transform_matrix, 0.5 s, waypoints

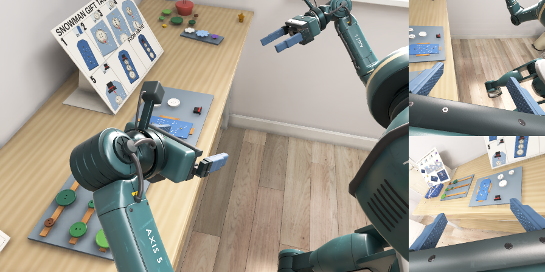R 345 -487 236, 77 50 -40, 37 -86 -35, 110. L 445 21 296, -29 -78 -56, -94 35 0, 110. Base. Camera 338 415 707, 15 -71 -69, -97 -24 3
right matrix: 0.516 0.375 0.771 0.345 -0.119 -0.859 0.498 -0.487 0.849 -0.349 -0.398 0.236; gripper: 0.110
left matrix: -0.198 -0.937 -0.287 0.445 -0.521 0.349 -0.779 0.021 0.830 -0.004 -0.558 0.296; gripper: 0.110
base: 0.000 0.000 0.000

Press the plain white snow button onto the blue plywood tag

right matrix: 0.518 0.366 0.773 0.351 -0.117 -0.865 0.488 -0.486 0.847 -0.344 -0.405 0.234
left matrix: -0.199 -0.938 -0.285 0.445 -0.521 0.348 -0.779 0.021 0.830 -0.006 -0.558 0.296
base: -0.002 0.000 0.002
